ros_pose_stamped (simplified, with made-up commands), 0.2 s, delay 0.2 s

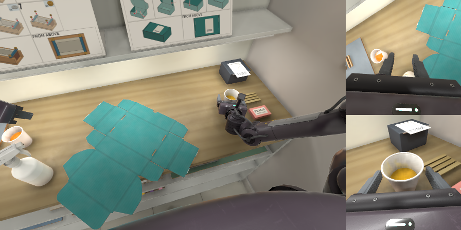R 570 -435 43, 84 -43 -34, -46 -89 0, 96. L 534 330 257, 49 0 -87, -46 -85 -26, 39. Base. Head -16 54. Camera 126 -20 653, 56 -16 -81, -28 -96 0
right_pose: {position: {x: 0.5696, y: -0.4354, z: 0.0430}, orientation: {x: 0.796, y: -0.194, z: 0.558, w: 0.135}}
right_gripper: {position: 0.0962}
left_pose: {position: {x: 0.5341, y: 0.3301, z: 0.2568}, orientation: {x: -0.929, y: 0.269, z: -0.244, w: 0.071}}
left_gripper: {position: 0.0390}
base: {forward: 0.0000, left: 0.0000, turn_left: 0.000}
head: {pan: -0.280, tilt: 0.939}

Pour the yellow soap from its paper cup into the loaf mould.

right_pose: {position: {x: 0.5694, y: -0.4360, z: 0.0432}, orientation: {x: 0.796, y: -0.194, z: 0.558, w: 0.135}}
right_gripper: {position: 0.0562}
left_pose: {position: {x: 0.5341, y: 0.3301, z: 0.2568}, orientation: {x: -0.929, y: 0.268, z: -0.245, w: 0.070}}
base: {forward: 0.0000, left: 0.0002, turn_left: 0.000}
